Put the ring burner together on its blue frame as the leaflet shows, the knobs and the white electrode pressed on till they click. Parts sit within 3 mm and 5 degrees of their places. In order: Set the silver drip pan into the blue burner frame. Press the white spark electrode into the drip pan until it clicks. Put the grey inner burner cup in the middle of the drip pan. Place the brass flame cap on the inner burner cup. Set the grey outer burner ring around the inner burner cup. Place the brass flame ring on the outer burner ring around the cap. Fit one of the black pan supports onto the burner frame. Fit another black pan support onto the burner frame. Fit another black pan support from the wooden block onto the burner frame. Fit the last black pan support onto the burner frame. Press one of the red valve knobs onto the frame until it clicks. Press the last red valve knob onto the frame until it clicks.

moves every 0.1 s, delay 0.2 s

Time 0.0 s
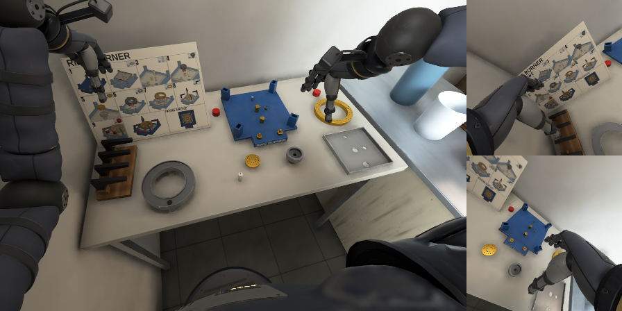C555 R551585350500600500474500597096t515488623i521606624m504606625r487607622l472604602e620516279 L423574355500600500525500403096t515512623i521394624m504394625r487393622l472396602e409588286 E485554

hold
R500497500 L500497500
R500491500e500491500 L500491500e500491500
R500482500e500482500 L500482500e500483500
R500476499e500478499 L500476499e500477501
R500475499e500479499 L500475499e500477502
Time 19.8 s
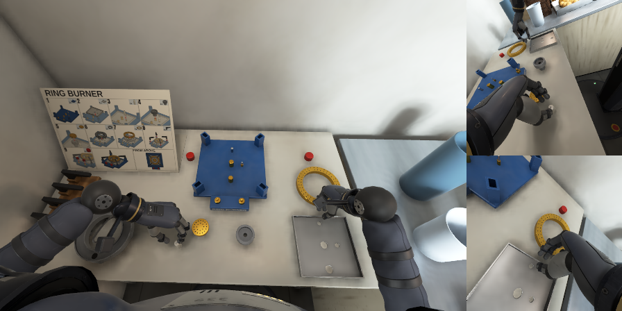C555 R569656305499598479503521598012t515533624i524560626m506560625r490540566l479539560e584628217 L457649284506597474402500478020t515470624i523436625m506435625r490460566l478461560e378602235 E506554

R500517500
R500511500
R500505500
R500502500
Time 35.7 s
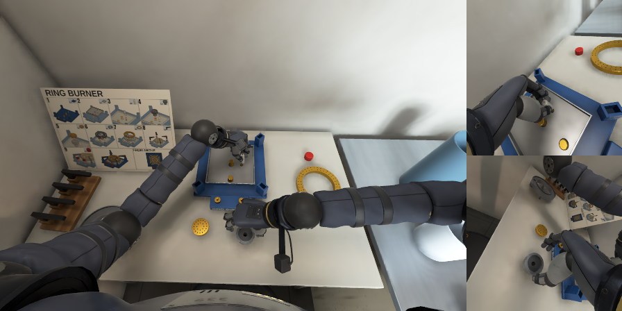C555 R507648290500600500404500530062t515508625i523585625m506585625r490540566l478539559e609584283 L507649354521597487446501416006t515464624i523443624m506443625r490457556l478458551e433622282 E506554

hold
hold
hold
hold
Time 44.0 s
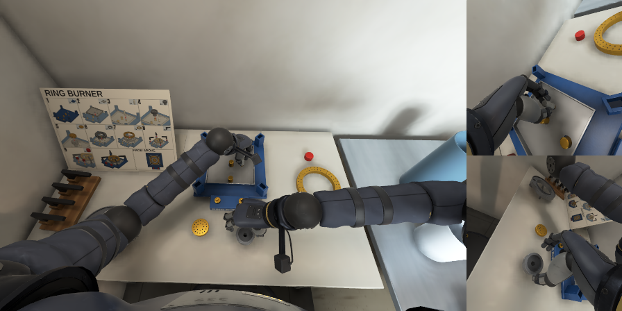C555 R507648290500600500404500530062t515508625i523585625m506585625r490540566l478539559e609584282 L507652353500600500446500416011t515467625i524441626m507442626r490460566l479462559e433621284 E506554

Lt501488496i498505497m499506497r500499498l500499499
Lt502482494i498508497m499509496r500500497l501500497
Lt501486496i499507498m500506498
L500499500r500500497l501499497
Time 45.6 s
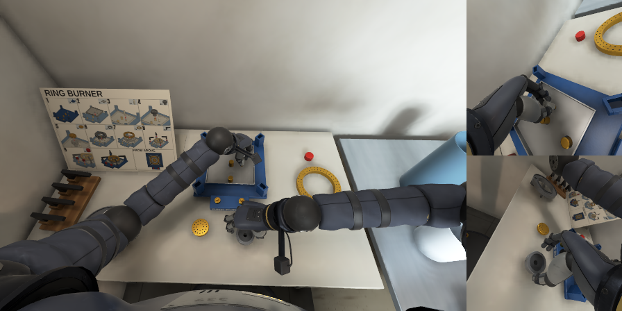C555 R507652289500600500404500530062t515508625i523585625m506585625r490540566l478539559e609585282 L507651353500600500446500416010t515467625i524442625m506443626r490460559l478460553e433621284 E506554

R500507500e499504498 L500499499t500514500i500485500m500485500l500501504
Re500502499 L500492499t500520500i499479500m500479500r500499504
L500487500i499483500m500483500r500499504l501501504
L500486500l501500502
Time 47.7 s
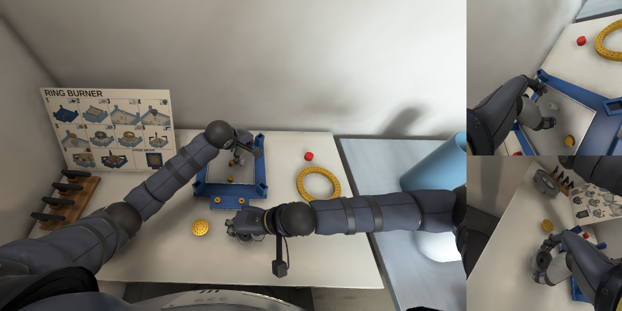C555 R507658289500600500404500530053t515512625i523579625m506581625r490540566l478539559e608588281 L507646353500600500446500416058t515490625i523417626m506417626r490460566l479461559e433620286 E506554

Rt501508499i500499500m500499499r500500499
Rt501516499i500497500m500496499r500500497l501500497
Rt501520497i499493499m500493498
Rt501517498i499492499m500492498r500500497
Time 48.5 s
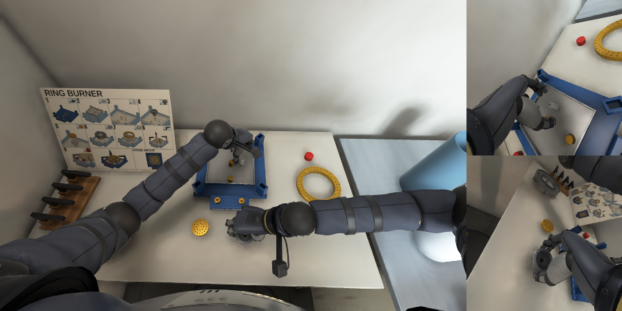C555 R507658289500600500404500530049t515514624i524577625m506578625r490540562l479539556e608588281 L506644353500600500445500416058t515490625i523417626m506417626r490460566l479461559e432620286 E506554

R499494499 L463487474500516500500
R499484499500501499500r500501497l500501498 L457490470500519500500
R497476500500503499500 L454494467499520499500
R494471502500507500500 L453497466499521499500
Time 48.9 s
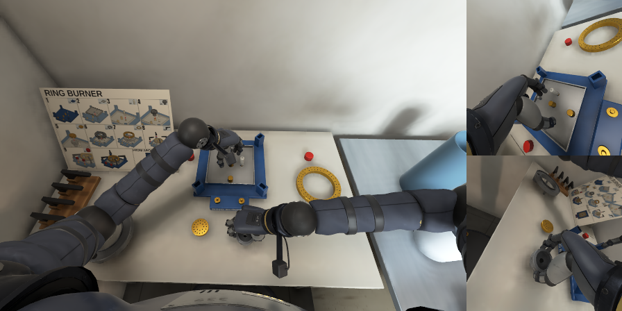C555 R507656288500600500405500530049t515513624i524577625m506578625r490540559l479540554e608588281 L494638344500600501430500429058t515490625i523417626m506417626r490460566l479461559e419618283 E506554

R490473513500512500500r500501499l500501499 L453500467500521500500
R488480528500515500500 L453502467500521500500
R488486543500515500500 L456506469499520500500
R490491554500514500500r500501499l500501499e484493518 L461509473499517500500
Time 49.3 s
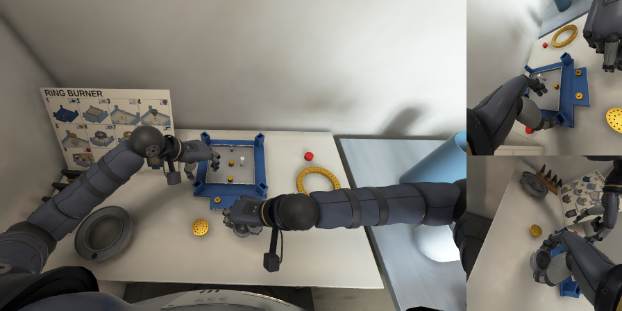C555 R504645293500600500410500543049t515513624i524577625m506578625r490541557l478541552e607587283 L473637329500600501411501454058t515490625i523417626m506417626r490460566l479461559e395610272 E506554

R492494559500513500500e483491518 L470512479499513500500
R493496560500511500500e483492517 L482513487499508500500
R494498559500510500500i499490499r499501499e482493516 L491510494499504500500
R495499560501509500500e481494515 L497505498
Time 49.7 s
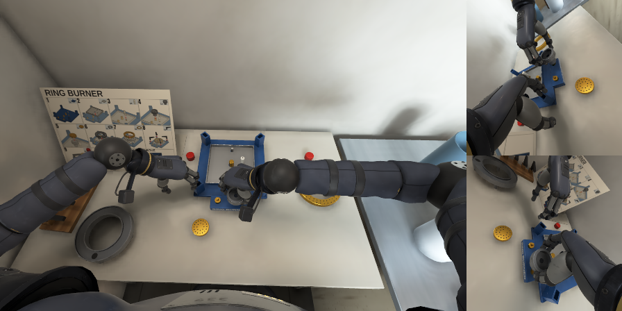C555 R500642317501600499420501561049t515513624i524577625m506578625r490542556l478542551e600585290 L458641318501600501403501476058t515490625i523417626m506417626r490460566l479461559e378598260 E506554

R496500557501508501500e480494514
R497501552501506501500
R497502542501505500500
R498503529
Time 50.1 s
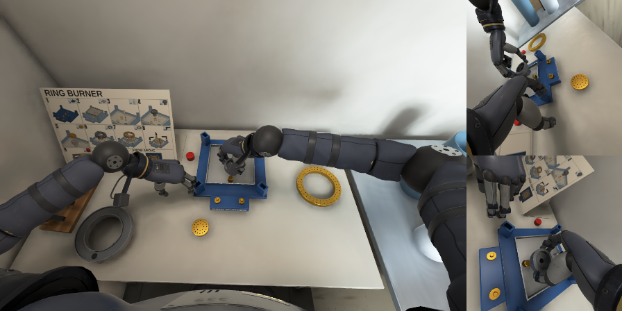C555 R498642342500600499429501571049t515513624i524577625m506578625r490543556l478542551e591582297 L457643317501600500402501478058t515490625i523417626m506417626r490460566l479461559e377597258 E506554

R499502516501502500500
hold
hold
R501499499
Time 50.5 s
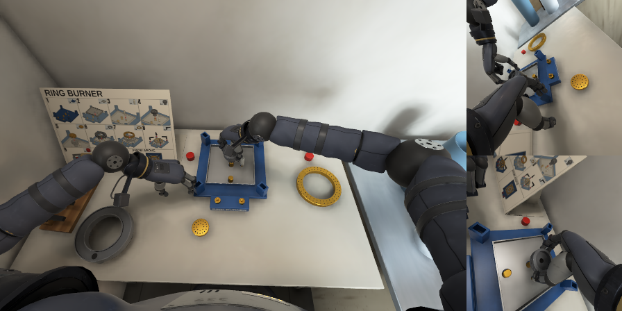C555 R497643354500600499432501574049t515514624i524577625m506578625r490543556l478542551e585581300 L457643317501600500402501478058t515490625i523417626m506417626r490460566l479461559e377597259 E506554

hold
hold
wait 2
R500504500
R499509500501500500500
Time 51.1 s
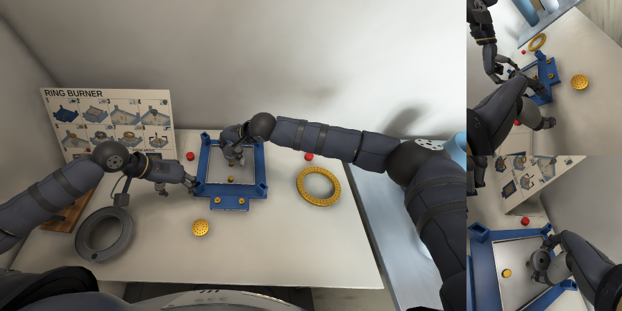C555 R497643354500600500432500574049t515513624i524577625m506578625r490543556l478542551e585581300 L457643317501600500402501478058t515490625i523417626m506417626r490460566l479461559e377597259 E506554

R499509500
R500507500
R500508500
R500510499
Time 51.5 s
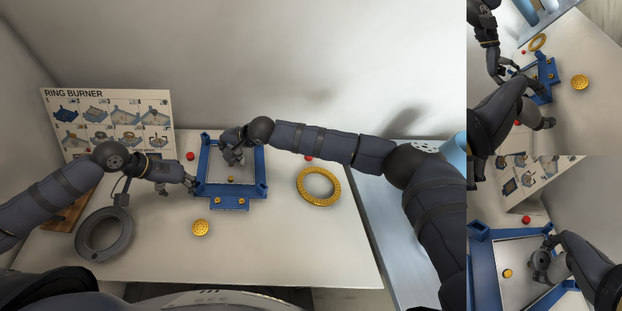C555 R497646354500600501432500574049t515513624i524577625m506578625r490543556l478542551e584583300 L457643317501600500403501478058t515490625i523417626m506417626r490460566l479461559e377597259 E506554

R500511499
R500510500
R500505500
hold
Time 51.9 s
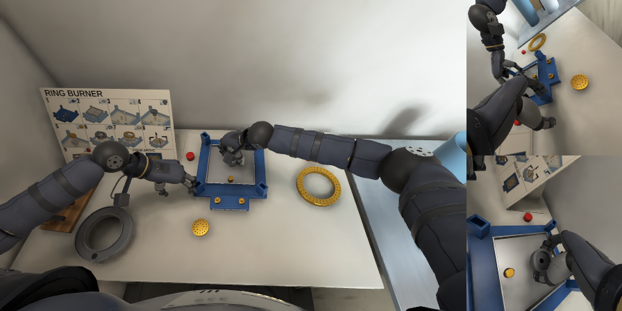C555 R497651354500600501432500574049t515513624i524577625m506578625r490543556l478542551e583586299 L457643317501600500402501478058t515490625i523417626m506417626r490460566l479461559e377597259 E506554

hold
R500501500t500509499i499495499m500495499 L506501492
Rt501500500i500499500m500499500 L512504484
Rt500499500i500502500m500502500 L520508475
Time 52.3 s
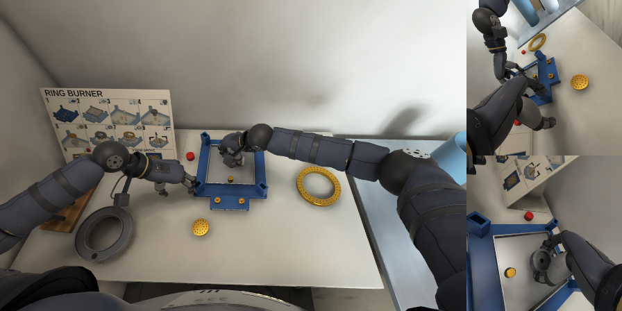C555 R497652354500600501432500574049t515513624i524577625m506578625r490543556l478542551e583586299 L457643317501600500402501478058t515490625i523417626m506417626r490460566l479461559e377597259 E506554

Rt500498500i500503500m500503500 L527510468501501501500
R501501499t500497500i500504500m500504500 L528513465
R501499499t500495500i500507500m500506500r500499502l500499501 L525516468
R500491500t500497500r500498506l501498505 L518516478
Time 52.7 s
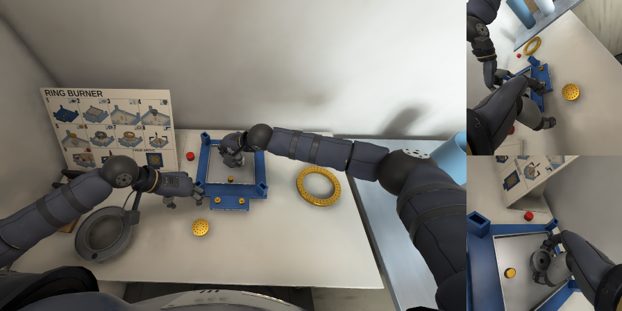C555 R497653354500600501432500574053t515511624i524578625m506579625r490543556l478542551e583586299 L465647307500600500402500478058t515490625i523417626m506417626r490460566l479461559e379601256 E506554

R499481500t500499500r500499505l500499503e504488504 L510514488
R496469500t500501500r500499503l501498505e504482507 L503509495
R492460501r500500502l500500503e501480508
R484454501e493479511 L500500500
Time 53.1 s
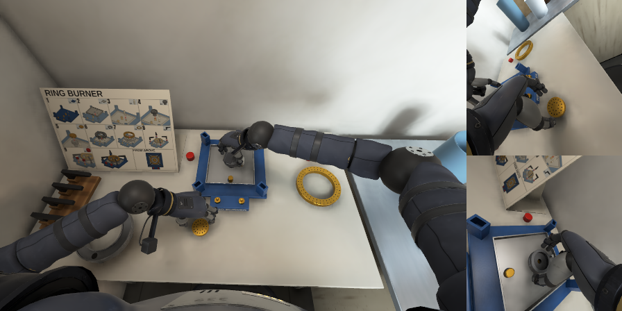C555 R497649354500600501432499574063t515507624i524585625m506585625r490541560l478540554e583584300 L473653297500600501402500479058t515490625i523417626m506417626r490460566l479461559e383607251 E506554

R475452500r500500502l500500502e485477513
R467454501r500500502e475478515
R462458501r500500502e468479515
R458462501r500500502l501500501e464480513
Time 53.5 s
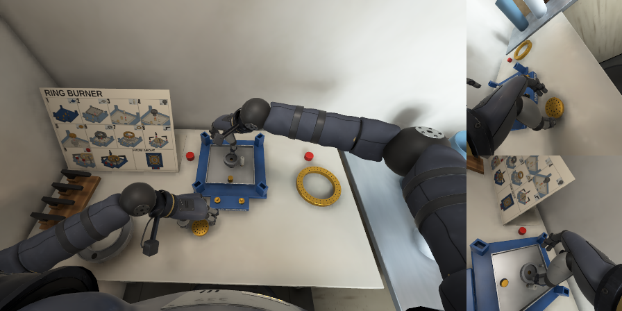C555 R490629354500600501432499574062t515508624i524585625m506585625r490541562l478540557e580575304 L473654297500600501402500479058t515490625i523417626m506417626r490460566l479461559e383607250 E506554

R455464502r500500502e461481510
R453467502e455481508
R453470501l500499501e454473506
R456475501e459472502
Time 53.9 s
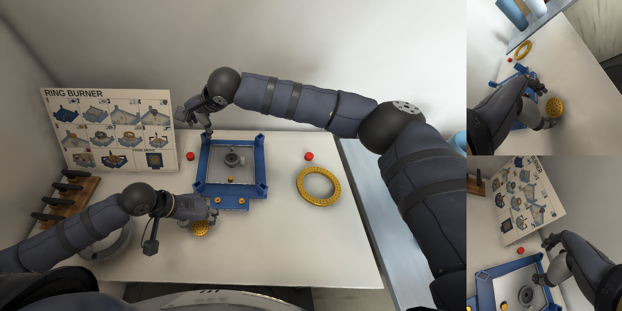C555 R472612355500600500432500574062t515508624i524585625m506585625r490541565l478540559e565566310 L473654297500600501402500479058t515490625i523417626m506417626r490460566l479461559e383607250 E506554

R461480501e460480499
R471485501
R481491501
R492496501
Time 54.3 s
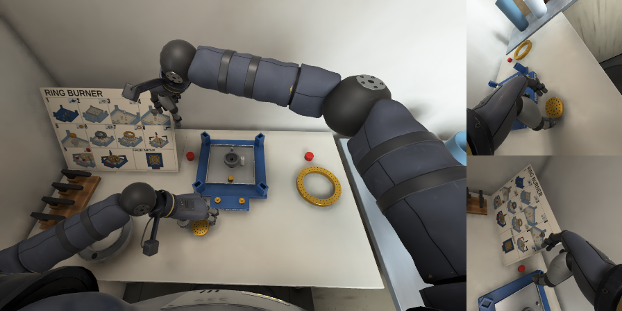C555 R452600355501600500432500574062t515508624i524585625m506585625r490540566l478539560e545555312 L473654297500600501402500479058t515490625i523417626m506417626r490460566l479461559e383607250 E506554

R499498500
hold
hold
hold
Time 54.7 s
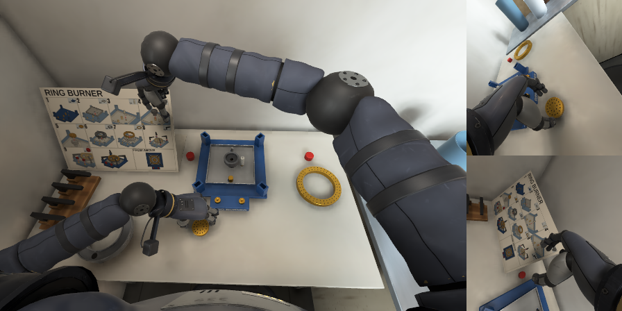C555 R447598356500600500432500574062t515508624i524585625m506585625r490540566l478539560e540554311 L473654297500600501402500479058t515490625i523417626m506417626r490460566l479461559e383607250 E506554

L500506500
L501513500499499500500
R500500500 L501518500
L500519501
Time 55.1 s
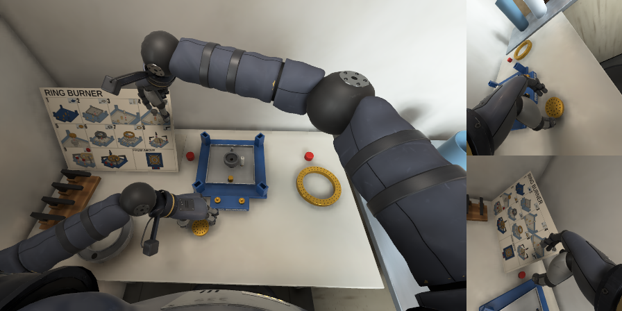C555 R447598356500600501432500574062t515508624i524585625m506585625r490540566l478539560e540554311 L473655297500600501402500479058t515490625i523417626m506417626r490460566l479461559e383607250 E506554

L500515500
L500510500
L500505500
hold
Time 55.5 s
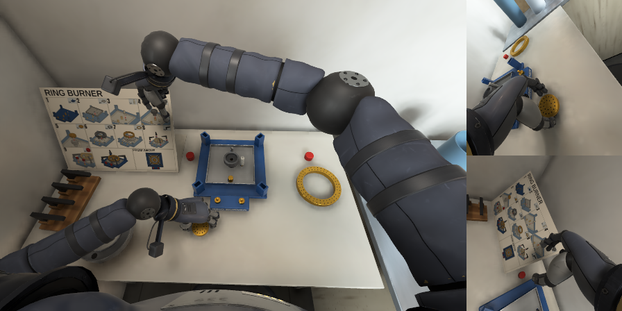C555 R447598356500600501432500574062t515508624i524585625m506585625r490540566l478539560e540554311 L473663297500600499403500478058t515490625i523417626m506417626r490460566l479461559e385609249 E506554

hold
Lt500497500i500504500m500504500
Lt500496500m500505500
Li500504500m500505500
Lt500496500i500505500m500505500
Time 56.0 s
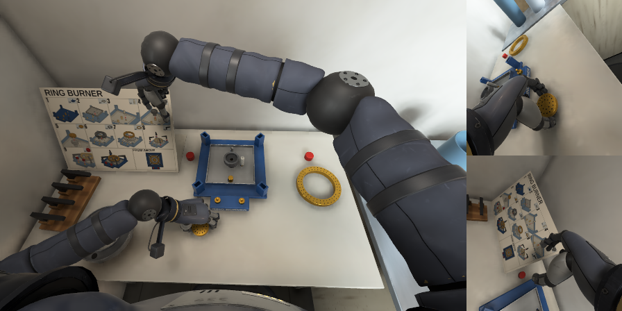C555 R447598356500600501432500574062t515508624i524585625m506585625r490540566l478539560e540554311 L473664297500600500403500478058t515490625i523418626m506417626r490460566l479461559e385609249 E506554

Lt500496500i500505500m500505500
Lt500500499i500501500m500501500
Lt501494499i500502499m500502499
Lt501488498i500504499m500504498r500500497l500500498
L500498500t501484498i500506499m500507498l501500497
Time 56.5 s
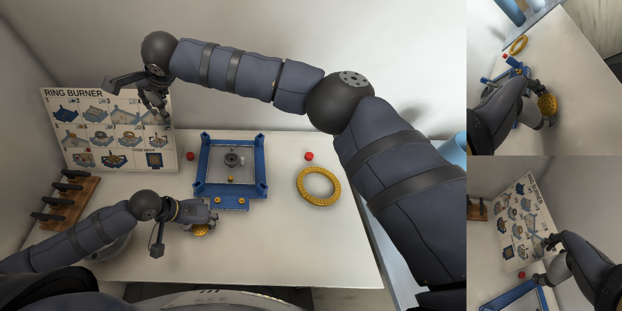C555 R447598356500600501432500574062t515508624i524585625m506585625r490540566l478539560e540554311 L473664297500600500403500478051t515488625i523423626m506423626r490460566l479461559e385609249 E506554

L501490501
L502479504500499500500t501485498i499508499m500508498r500500497l501499497
L506470513500494500500
L511466525500490500500r500500497l500500498
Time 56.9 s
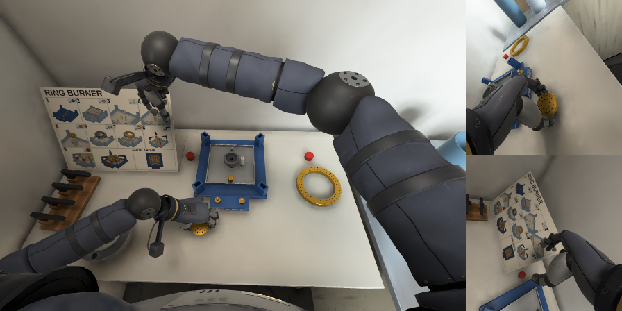C555 R447598356500600501432500574062t515508624i524585625m506585625r490540566l478539560e540554311 L474661297500600500403500478048t515485624i524423625m506423625r490460563l479461557e385609249 E506554

L517468539500485500500r500500497l500500498
L521474549500481500500e537523528
L523481554500479500500t500485498r500499497l500499498
L524487555500478500500
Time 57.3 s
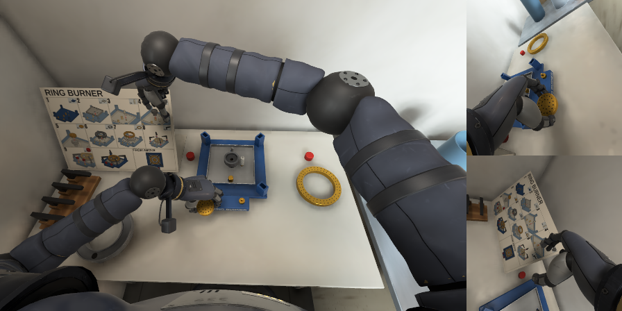C555 R447598356500600501432500574062t515508624i524585625m506585625r490540566l478539560e540554311 L479647311500600500408500460048t515486624i524423625m506423625r490460559l479460554e390613257 E506554

L524491555501478500500
L523493554501478500500r499499499l500499499
L522497551501480500500
L520500546501482501500
